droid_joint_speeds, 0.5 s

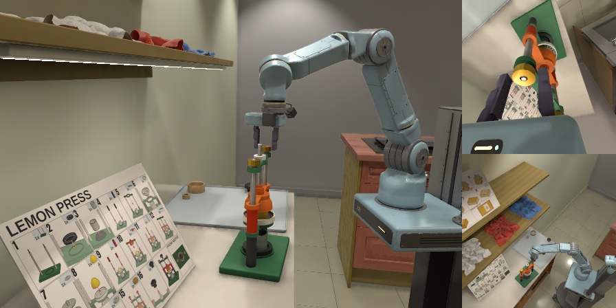R joints -28 27 -9 84 -19 81 -64, 557 199 299, 0 1 -100, -86 51 0, 41. Torso joints 597. Base. Camera 733 1178 495, -6 -97 -22, -100 6 1

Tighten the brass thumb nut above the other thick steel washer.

[0.38, -0.04, 0.46, 0.06, -0.20, -0.03, -1.84, 0.43, 0.000, 0.000, 0.000, 0.000]
